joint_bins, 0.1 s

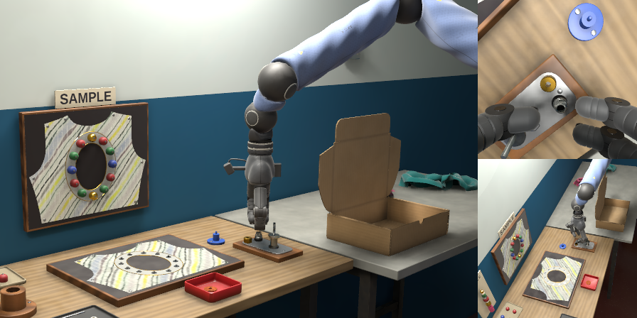R joints 122 11 -128 97 -56 28 -127, 781 16 53, 0 0 -100, 52 -85 0, 33, tips 0 -29 159, 15 27 160, -15 27 160. Torso joints 495. Camera 10 1419 526, 50 -84 -19, -86 -51 2

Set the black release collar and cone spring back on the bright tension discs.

128 128 128 128 128 128 128 53 128 129 128 128 127 128 128 127 128 128
